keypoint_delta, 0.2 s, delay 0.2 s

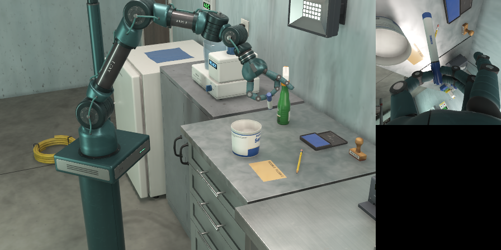R 272 680 1687, 48 79 -37, 87 -50 6, 14, tips 0 -20 128, 35 78 145, 12 11 131, -12 14 130, -35 78 145. Camera 900, -1 42 91, 100 3 0

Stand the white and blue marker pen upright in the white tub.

R457512512483437413462461421t500510496i500500500m500488492r500492496l500500500
